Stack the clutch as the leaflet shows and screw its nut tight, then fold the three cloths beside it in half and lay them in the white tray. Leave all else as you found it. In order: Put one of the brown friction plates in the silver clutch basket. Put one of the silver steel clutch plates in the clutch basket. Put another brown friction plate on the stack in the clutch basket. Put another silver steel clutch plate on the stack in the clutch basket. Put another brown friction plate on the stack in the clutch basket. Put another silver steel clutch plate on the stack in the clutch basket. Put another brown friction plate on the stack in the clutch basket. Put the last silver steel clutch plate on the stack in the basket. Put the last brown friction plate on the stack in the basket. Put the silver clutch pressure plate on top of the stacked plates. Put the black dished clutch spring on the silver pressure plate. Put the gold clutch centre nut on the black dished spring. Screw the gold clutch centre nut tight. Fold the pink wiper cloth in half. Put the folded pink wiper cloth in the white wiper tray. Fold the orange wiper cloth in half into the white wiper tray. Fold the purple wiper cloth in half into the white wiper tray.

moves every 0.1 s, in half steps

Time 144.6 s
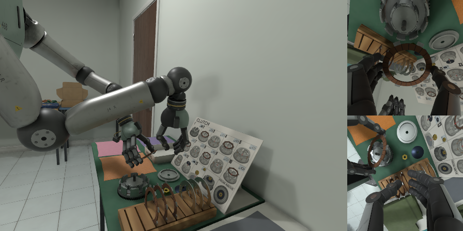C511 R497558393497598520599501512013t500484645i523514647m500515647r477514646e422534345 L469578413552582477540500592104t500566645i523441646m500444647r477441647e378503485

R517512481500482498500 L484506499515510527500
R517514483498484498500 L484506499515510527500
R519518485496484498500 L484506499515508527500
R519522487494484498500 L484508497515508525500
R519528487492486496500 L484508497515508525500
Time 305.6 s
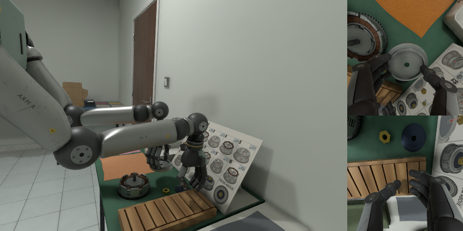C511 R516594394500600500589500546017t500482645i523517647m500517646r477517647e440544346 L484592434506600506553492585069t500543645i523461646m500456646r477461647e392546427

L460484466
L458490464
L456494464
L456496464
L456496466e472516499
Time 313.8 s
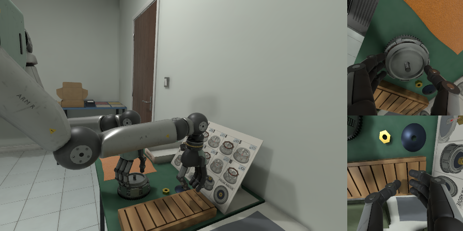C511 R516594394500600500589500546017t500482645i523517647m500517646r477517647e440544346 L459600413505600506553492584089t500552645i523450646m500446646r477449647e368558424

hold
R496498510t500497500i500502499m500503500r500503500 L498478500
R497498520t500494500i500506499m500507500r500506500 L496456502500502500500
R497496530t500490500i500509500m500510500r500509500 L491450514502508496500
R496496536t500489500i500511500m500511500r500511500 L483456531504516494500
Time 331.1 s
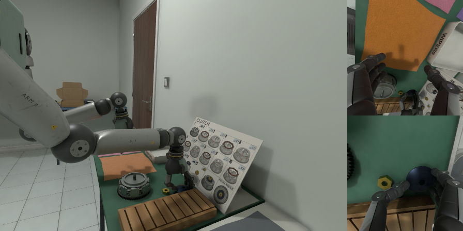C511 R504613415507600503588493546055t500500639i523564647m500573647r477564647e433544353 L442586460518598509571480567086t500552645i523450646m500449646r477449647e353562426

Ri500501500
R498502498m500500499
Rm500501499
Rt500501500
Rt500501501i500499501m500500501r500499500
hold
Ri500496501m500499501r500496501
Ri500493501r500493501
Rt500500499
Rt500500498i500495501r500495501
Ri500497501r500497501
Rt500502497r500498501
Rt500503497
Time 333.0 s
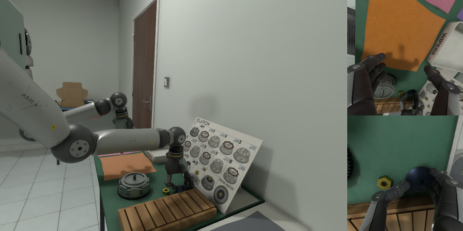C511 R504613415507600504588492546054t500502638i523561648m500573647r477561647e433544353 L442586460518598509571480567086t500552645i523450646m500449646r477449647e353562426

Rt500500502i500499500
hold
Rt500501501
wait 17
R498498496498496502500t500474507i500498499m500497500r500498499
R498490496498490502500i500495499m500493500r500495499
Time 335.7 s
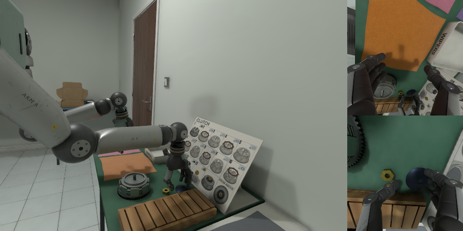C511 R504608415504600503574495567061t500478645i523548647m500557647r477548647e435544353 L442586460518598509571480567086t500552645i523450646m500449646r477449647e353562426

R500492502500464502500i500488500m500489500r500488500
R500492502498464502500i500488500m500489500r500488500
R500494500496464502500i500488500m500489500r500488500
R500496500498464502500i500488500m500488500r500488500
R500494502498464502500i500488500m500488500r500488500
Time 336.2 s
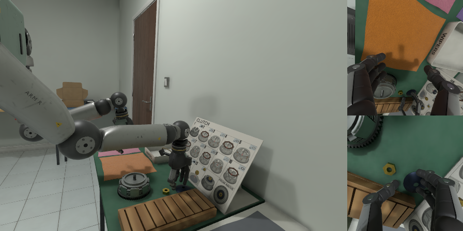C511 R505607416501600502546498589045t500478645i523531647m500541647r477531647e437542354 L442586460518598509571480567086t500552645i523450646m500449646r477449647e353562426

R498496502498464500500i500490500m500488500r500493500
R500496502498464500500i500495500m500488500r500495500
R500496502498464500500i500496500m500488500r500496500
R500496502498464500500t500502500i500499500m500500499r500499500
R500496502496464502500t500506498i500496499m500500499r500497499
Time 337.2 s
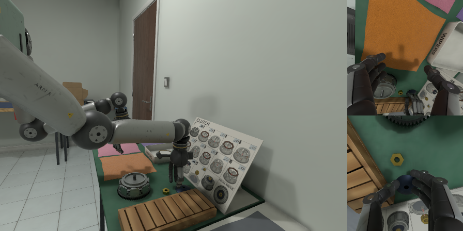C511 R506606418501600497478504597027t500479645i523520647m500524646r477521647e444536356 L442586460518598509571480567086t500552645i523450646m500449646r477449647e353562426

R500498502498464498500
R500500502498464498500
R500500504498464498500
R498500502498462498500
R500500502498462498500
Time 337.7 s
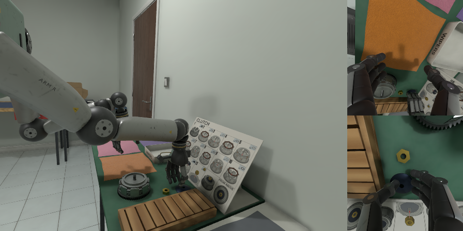C511 R506607419505600495445507584025t500478645i523520647m500521646r477521647e447533356 L442586460518598509571480567086t500552645i523450646m500449646r477449647e353562426

R500502502498466496500
R500502502498466496500
R500502502498464496500
R498502502496464496500
R498502502496464496500
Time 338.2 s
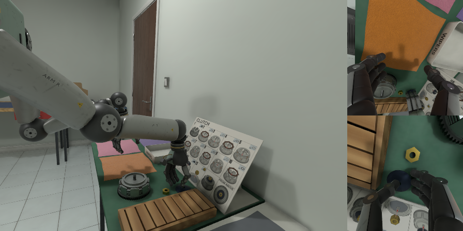C511 R507608420510599494421511560025t500478645i523520647m500521646r477521647e449531356 L442586460518598509571480567086t500552645i523450646m500449646r477449647e353562426

R500502502498464496500
R500504502498464496500
R498502500498474498500
R498500500498484498500
R498498500500492498500
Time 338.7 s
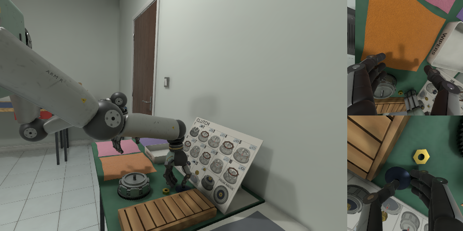C511 R507609421514599495408515536025t500478645i523520647m500521646r477521647e451529356 L442586460518598509571480567086t500552645i523450646m500449646r477449647e353562426

hold
hold
Rt500505501i500504500m500504500r500504500
Rt500510496i500505500m500507501r500505500
Rt500511496
Rt500511496i500505500m500507501r500505500
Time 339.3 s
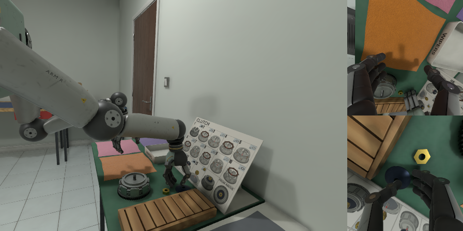C511 R507609421514599495408515535023t500485643i523524647m500526647r477525647e451529356 L442586460518598509571480567086t500552645i523450646m500449646r477449647e353562426

Rt500509497i500505500m500507501r500505500
Rt500508498i500505501m500506501r500505501
Rt500508497i500505500m500506500r500505500
Rt500507498i500505500m500505500r500505500
Rt500507498i500505500m500505500r500505500
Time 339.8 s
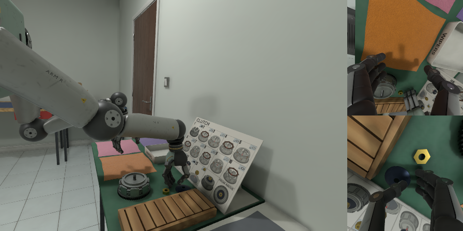C511 R507609421514599495408515535020t500497639i523531647m500534648r477531647e451529356 L442586460518598509571480567086t500552645i523450646m500449646r477449647e353562426

Rt500507498i500505500m500505500r500505500
Rt500507498i500505500m500505500r500505500
Rt500506498i500505500r500505500
Rt500504498m500504499
R500498496500506502500i500503500m500504499
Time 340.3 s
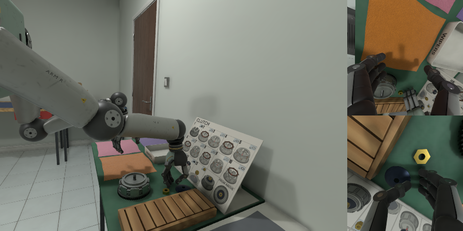C511 R507609421514599495408515535018t500505637i523538647m500540648r477538647e451529356 L442586460518598509571480567086t500552645i523450646m500449646r477449647e353562426

R502498496502512502500m500504499
R502498498504518502500m500504500
R502500496504524504500m500503500
R504498496504526504500
R504498494504526504500
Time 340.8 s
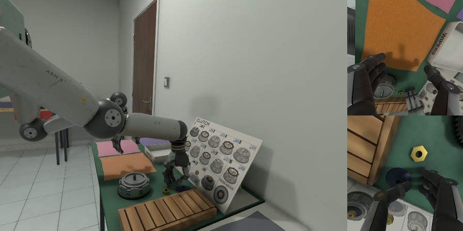C511 R508609421510599496415511552022t500506636i523539647m500545647r477539647e451528357 L442586460518598509571480567086t500552645i523450646m500449646r477449647e353562426

R504498494504526504500
R502498496504526504500
R502498496504524502500
R502498496504524502500
R504498494504526504500
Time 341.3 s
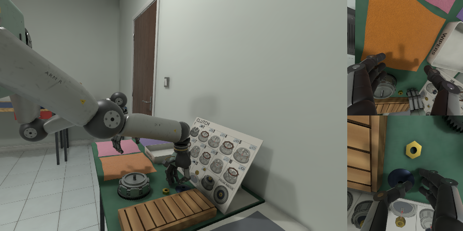C511 R510609420507600498430506571022t500506636i523539647m500545647r477539647e451529357 L442586460518598509571480567086t500552645i523450646m500449646r477449647e353562426

R504498496504526504500
R502498496506524504500
R502498496506524504500
R504498494504526504500
R504496496504526502500
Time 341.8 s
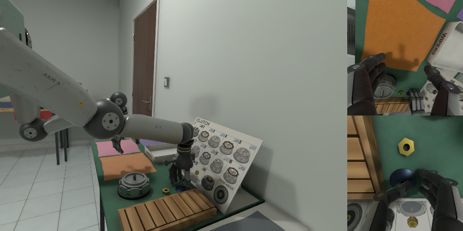C511 R511610420502600501450500586022t500506636i523539647m500545647r477539647e450529357 L442586460518598509571480567086t500552645i523450646m500449646r477449647e353562426

R502498496504524502500
R502498494504524504500
R504498496504526504500
R504498496504526504500
R502498496504524504500
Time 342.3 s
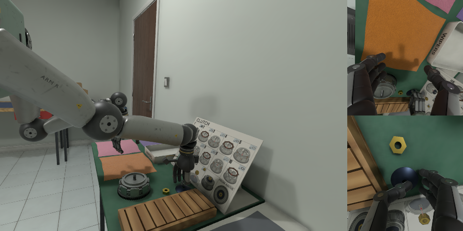C511 R512610419500600505472495596022t500506636i523539647m500545647r477539647e450530357 L442586460518598509571480567086t500552645i523450646m500449646r477449647e353562426

R502498494504524502500
R502498494504520502500
R500498496502512502500
R500498498
hold
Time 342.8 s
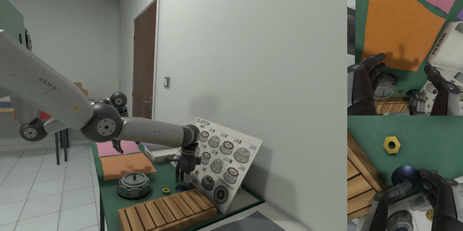C511 R513610419499600508486492599022t500506636i523539647m500545647r477539647e449531356 L442586460518598509571480567086t500552645i523450646m500449646r477449647e353562426

R498498498500500500500
hold
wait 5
R496498496
R496500496
R496502496500502498500
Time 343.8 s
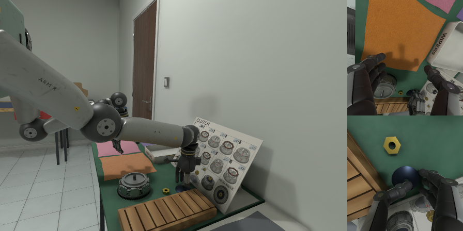C511 R513610418499600508487492599022t500506636i523539647m500545647r477539647e449531356 L442586460518598509571480567086t500552645i523450646m500449646r477449647e353562426

R498502496
R498504496498500500500
R498502498
R498500500
hold
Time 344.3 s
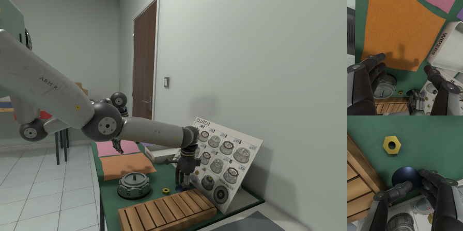C511 R513612418499600507487493599022t500506636i523539647m500545647r477539647e449530356 L442586460518598509571480567086t500552645i523450646m500449646r477449647e353562426

R498498498
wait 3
R496500498
hold
R498500498
R498500498
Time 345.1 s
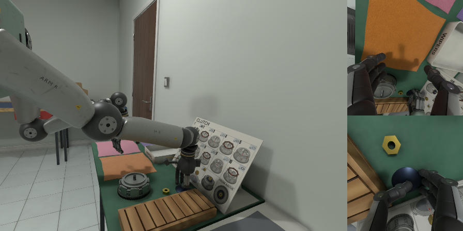C511 R513612418499600507487493599022t500506636i523539647m500545647r477539647e450530357 L442586460518598509571480567086t500552645i523450646m500449646r477449647e353562426

R498500498
R496502498r500501499
Rr500502499
Rt500499501r500503499
R498502498500500500500t500498502i500501500r500501500
Ri500501499
R496500496
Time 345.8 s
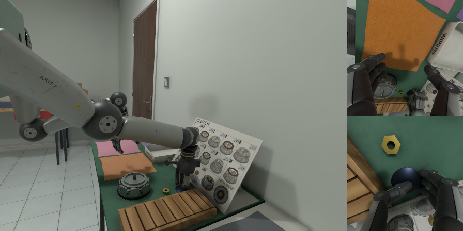C511 R513612418499600507487493599022t500506636i523539646m500546647r477540646e450529357 L442586460518598509571480567086t500552645i523450646m500449646r477449647e353562426

Rt500498502r500499500
R498500498t500498502
Rm500501499
Ri500499501
Rt500498502
R498500498498500500500t500497502
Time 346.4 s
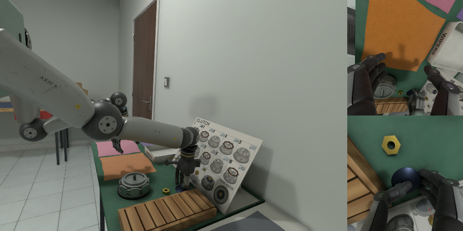C511 R513612418499600507487493599023t500505637i523540647m500546646r477540646e450530357 L442586460518598509571480567086t500552645i523450646m500449646r477449647e353562426

R498500498494500498500
hold
Rt500497502
hold
Rt500498501
Rt500499501
Rt500499500
Rt500501500
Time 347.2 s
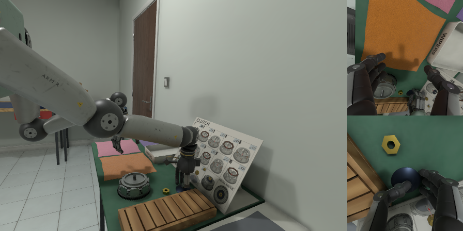C511 R513612419500600505487495599025t500504637i523539647m500546646r477540646e450528358 L442586460518598509571480567086t500552645i523450646m500449646r477449647e353562426

R496502496500500502500t500501499m500499500
Rt500502499i500499499
R496502496498500502500
Rr500499501
Rr500497501
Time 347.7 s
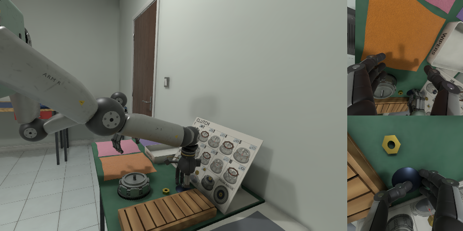C511 R513612419498600505487495599022t500506636i523538646m500546646r477540646e451527358 L442586460518598509571480567086t500552645i523450646m500449646r477449647e353562426

Rt500499501i500501501
hold
Rt500499500i500496501m500494500r500497501
Ri500497501
Rt500498500i500497501
Rt500500499i500497501m500495501
Ri500497501m500496501
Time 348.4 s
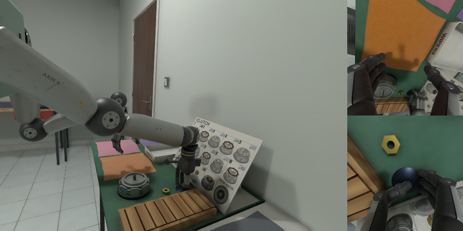C511 R513612419498600505487495599018t500505637i523536647m500540646r477539647e451527358 L442586460518598509571480567086t500552645i523450646m500449646r477449647e353562426

Rm500496500
Rt500501500i500497501m500495500
Rm500494500
Rr500499500
Rm500495500
hold
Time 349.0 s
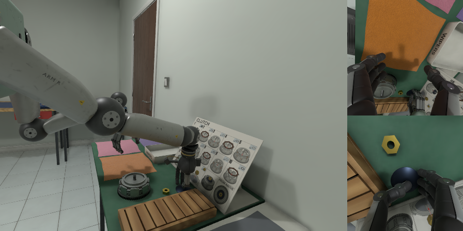C511 R513612419498600505487495599012t500505637i523536648m500535647r477538647e451527358 L442586460518598509571480567086t500552645i523450646m500449646r477449647e353562426

hold
hold
Rr500499500
hold
Rt500502500
Rr500498500
Rt500502501
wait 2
Rt500499499
Rt500498498
Rt500497498m500507500
Rt500497498m500507500
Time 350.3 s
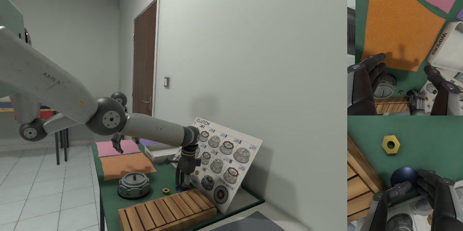C511 R513612419498600505487495599015t500504636i523536648m500537647r477536647e451527358 L442586460518598509571480567086t500552645i523450646m500449646r477449647e353562426

Ri500498500
Rt500501500m500507500r500499500
Rt500502500m500504500
Rt500503500m500502500
hold
hold
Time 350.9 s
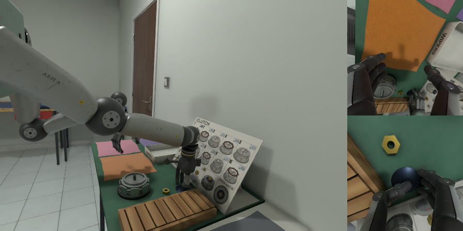C511 R513612419498600505487495599022t500505636i523536648m500544647r477536647e451527358 L442586460518598509571480567086t500552645i523450646m500449646r477449647e353562426

hold
hold
hold
R496502496
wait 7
Ri500502499r500500499
Rr500501499
Rr500502499
hold
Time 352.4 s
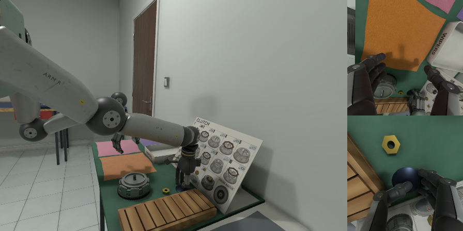C511 R513612419498600505487495599021t500506635i523537647m500545647r477537646e451527358 L442586460518598509571480567086t500552645i523450646m500449646r477449647e353562426

R496500496
Ri500501499r500499500
hold
Rr500498501
Rm500498500r500497501
Rm500498501
Rr500497501
Rm500500501
Rm500501500
R496498494m500502499
R496496494500500500500m500503499r500498500
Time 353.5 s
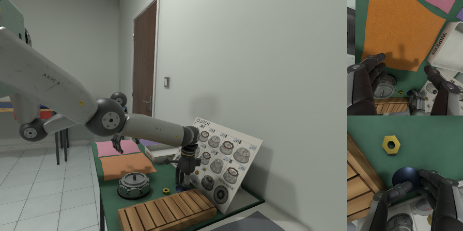C511 R513612419498600505487495599021t500506635i523538646m500544648r477536647e451527358 L442586460518598509571480567086t500552645i523450646m500449646r477449647e353562426

R496496496502500500500m500501499
Rr500498499
R496498496502500500500
Rm500501500
Rm500501500
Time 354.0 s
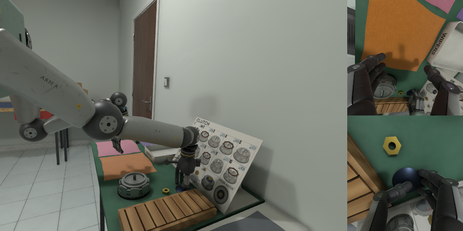C511 R513612418498600506487494599022t500506635i523538646m500545647r477533646e450529357 L442586460518598509571480567086t500552645i523450646m500449646r477449647e353562426

hold
R498498498
R496500498
R496500498
R498500498t500500501
R498502498
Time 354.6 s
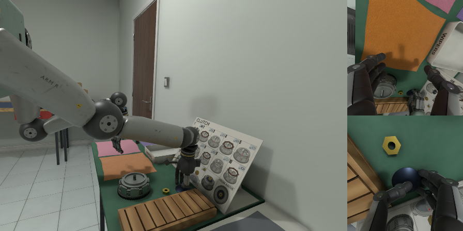C511 R513612418498600506487494599022t500506636i523538646m500545647r477533646e450529357 L442586460518598509571480567086t500552645i523450646m500449646r477449647e353562426

hold
hold
hold
hold
hold
R496502496504500500500
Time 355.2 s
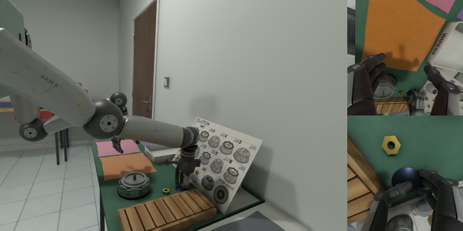C511 R513612419499600507486493599022t500506636i523538646m500545647r477533646e450529357 L442586460518598509571480567086t500552645i523450646m500449646r477449647e353562426

R496504494508500500500
R496504494
R496504496t500498501
R496504498t500497503
Rt500496503
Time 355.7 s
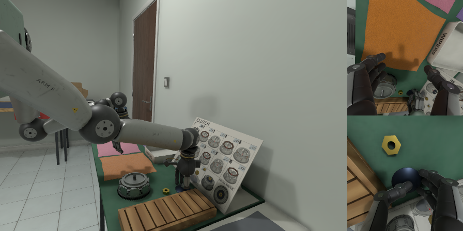C511 R513613418499599510486490599022t500506636i523538646m500545647r477533646e449532355 L442586460518598509571480567086t500552645i523450646m500449646r477449647e353562426

R496506498t500495503
Rt500495504
Rt500494504
R496504496
Rt500494504
Rt500494504
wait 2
Ri500496501r500497501
Ri500497501
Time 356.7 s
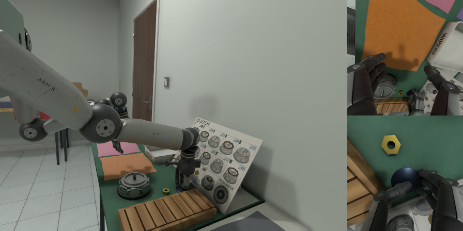C511 R513613418499599510486490599023t500505637i523538646m500545647r477533646e449531355 L442586460518598509571480567086t500552645i523450646m500449646r477449647e353562426

Rt500495503
Rt500496503i500497501r500497501
Rt500497502i500497501
Rt500498502i500496501
Rt500499502i500496501
Rt500500501i500495500
Rt500501501
Rt500501500
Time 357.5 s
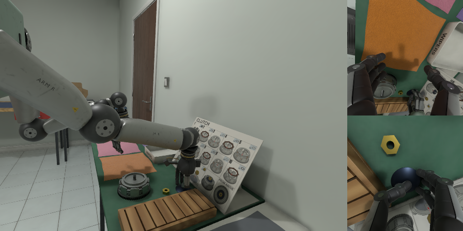C511 R513612419499599511486489598023t500505638i523533648m500545647r477531648e449531355 L442586460518598509571480567086t500552645i523450646m500449646r477449647e353562426

hold
Rt500500499
Rt500499499
hold
Rt500500499
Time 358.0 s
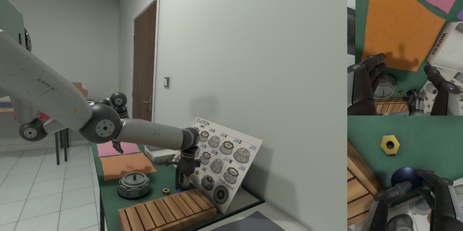C511 R513612419499599511486489598023t500505637i523533648m500545647r477531648e449531355 L442586460518598509571480567086t500552645i523450646m500449646r477449647e353562426

hold
hold
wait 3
R496508492500500502500
R496510492504500502500
R496510492504500502500
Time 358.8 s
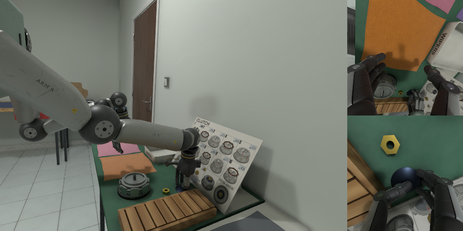C511 R513613419498599514486486598022t500505636i523532648m500545647r477531648e449532355 L442586460518598509571480567086t500552645i523450646m500449646r477449647e353562426

R496510492504502502500
R496510492t500500501
R496510492502500502500
Rr500498500
hold
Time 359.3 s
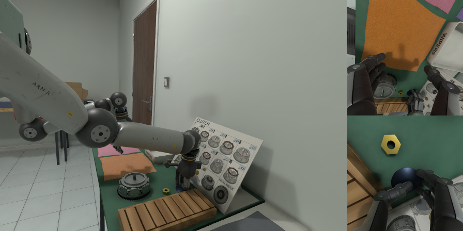C511 R513613418498598518487482597021t500507636i523532648m500545647r477532648e448534353 L442586460518598509571480567086t500552645i523450646m500449646r477449647e353562426

Rt500498502r500497500
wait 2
Rt500506494i500494500r500495500
Rt500509493
Rt500510492
Rt500509492
Ri500495500r500496500
